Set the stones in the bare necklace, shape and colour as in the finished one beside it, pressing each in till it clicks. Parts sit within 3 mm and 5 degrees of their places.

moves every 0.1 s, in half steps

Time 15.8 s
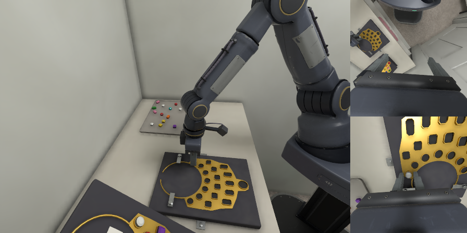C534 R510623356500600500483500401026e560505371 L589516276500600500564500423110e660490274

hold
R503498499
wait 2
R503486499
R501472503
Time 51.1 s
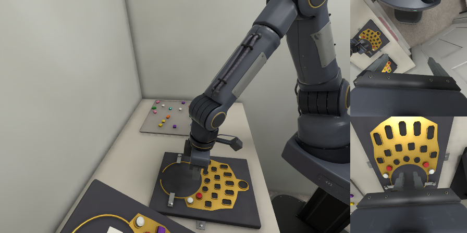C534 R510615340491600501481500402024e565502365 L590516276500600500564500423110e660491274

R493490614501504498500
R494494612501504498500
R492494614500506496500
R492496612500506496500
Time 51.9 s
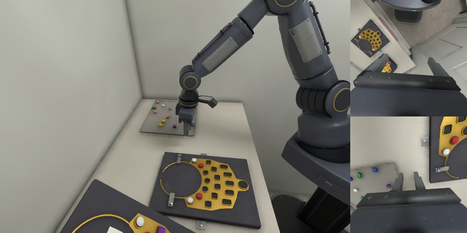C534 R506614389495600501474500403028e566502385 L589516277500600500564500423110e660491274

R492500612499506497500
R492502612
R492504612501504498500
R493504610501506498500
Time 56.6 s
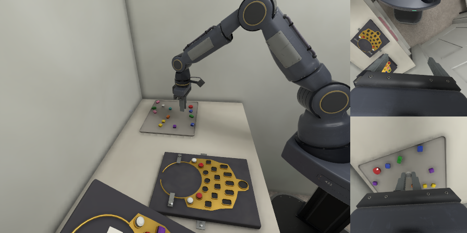C534 R504615428500600500461500408015e559511397 L589516276500600500564500423110e660491274

R520484396498506499500
R522488396500506500500
R521490394500506500500
R521490394500506500500
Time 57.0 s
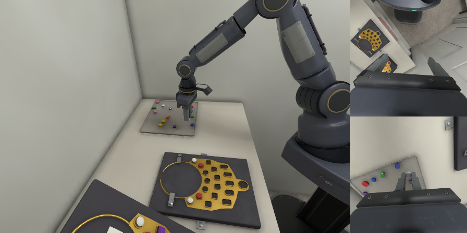C534 R508613405500600500457500410015e566504389 L589516276500600500564500423110e660491274

R522492396
R521494394498506499500
R521498394498506499500
R521498394500506500500
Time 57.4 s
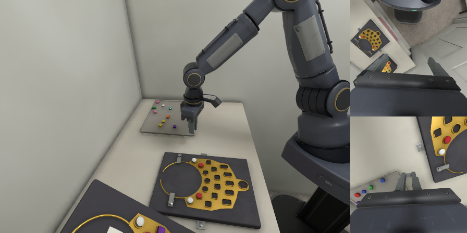C534 R512612382500600500453500411015e569500383 L589516276500600500564500423110e660491274

R520500396500506500500
R520502396500506500500
R520506396500506500500
R521508394500506500500
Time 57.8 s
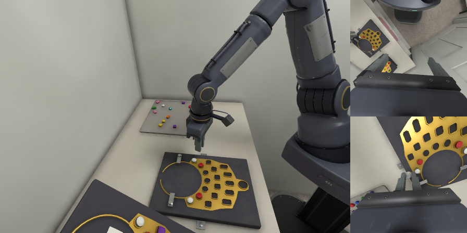C534 R516613359500600501449501414015e570499376 L589516276500600500564500423110e660491274

R517512412500506500500
R516514424
R511514448497502501500
R508512466
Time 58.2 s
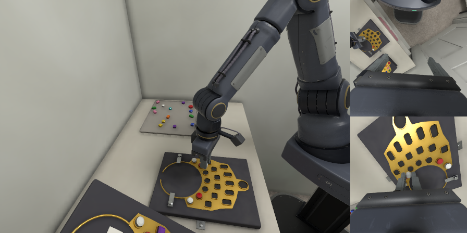C534 R519617345500600500447500415015e568500368 L589516276500600500564500423110e660491274

R504506484
R502500494500500500500
hold
hold
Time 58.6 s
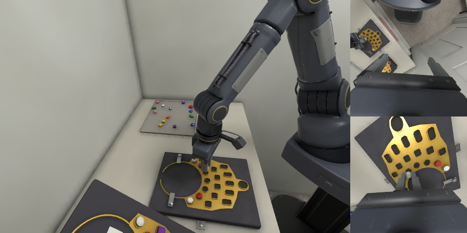C534 R519617343500600500447500415015e567501366 L589516276500600500564500423110e660491274

R502510501
R504522502
R504522502
R502516501
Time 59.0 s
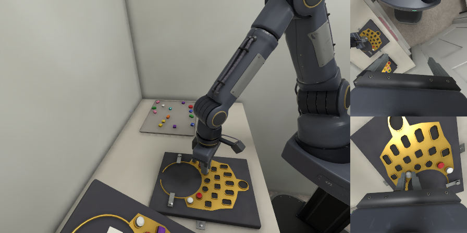C534 R519621344500600500447500415015e565502365 L589516276500600500564500423110e660491274

R502514501
R502516501
R502518501
R502526501
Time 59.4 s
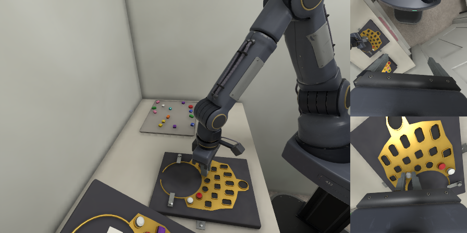C534 R519623343500600500447500415016e564503364 L590516276500600500564500423110e660490274

R502524501
hold
hold
hold
R503510503
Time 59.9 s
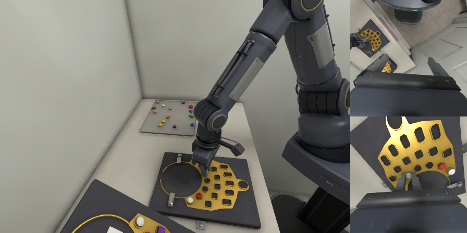C534 R519623343500600500447500415015e563503364 L590516276500600500564500423110e660491274

R503500503
R502496501
hold
R502494501
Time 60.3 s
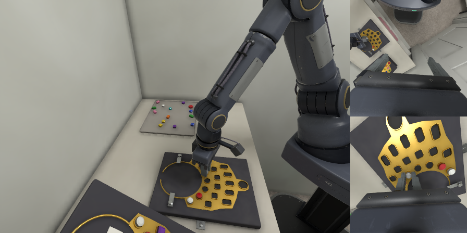C534 R519623343500600500447500415015e564503364 L589516276500600500564500423110e660491274

hold
hold
R502498501
R502500501500500500511
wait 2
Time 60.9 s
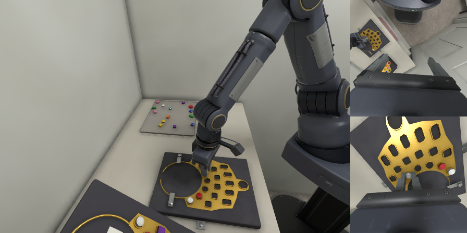C534 R519623343500600500447500415015e563503364 L589516276500600500564500423110e660491274

hold
hold
hold
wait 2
R502488501
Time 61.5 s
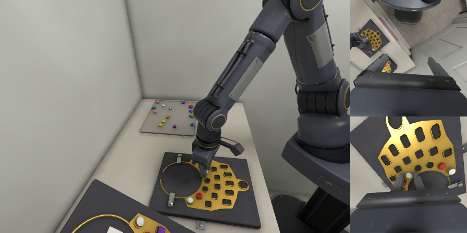C534 R519623344500600500447500415026e563503364 L589516276500600500564500423110e660491274

R500476504
R493466527
R484468554501498503500
R473474580501496503500
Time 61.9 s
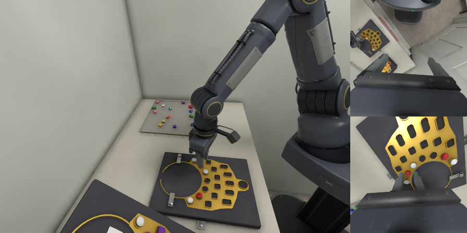C534 R516617351499600500448500415026e567501369 L589516276500600500564500423110e660491274

R467482595503494503503
R465488605503494503500
R463490608502494505500
R464492606502494505500
